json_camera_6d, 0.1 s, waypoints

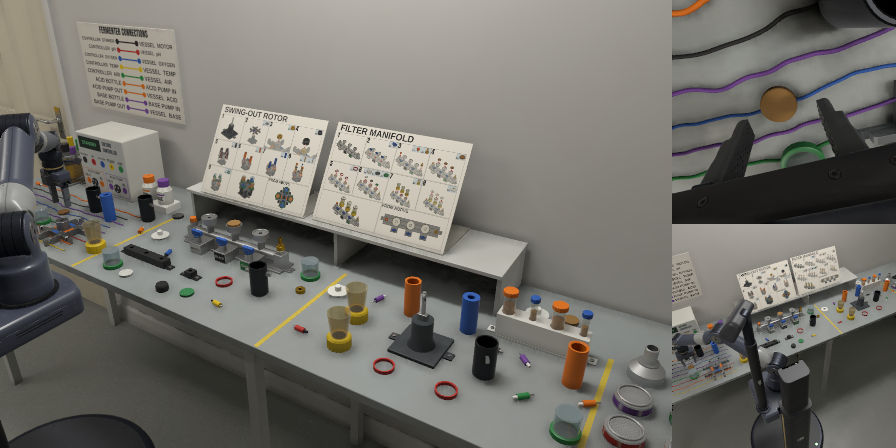R -990 -81 2069, 1 90 43, 84 22 -49, 63. Base. Camera 853, -1 -90 -43
{"arm": {"position": [-0.990, -0.081, 2.069], "rotation": [0.543, -0.365, 0.757, 0.840, 0.223, -0.495], "gripper": 0.063}, "base": [0.000, 0.000, 0.000]}

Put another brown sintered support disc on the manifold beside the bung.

{"arm": {"position": [-0.991, -0.075, 2.073], "rotation": [0.542, -0.360, 0.759, 0.840, 0.229, -0.492], "gripper": 0.063}, "base": [0.000, 0.000, 0.000]}
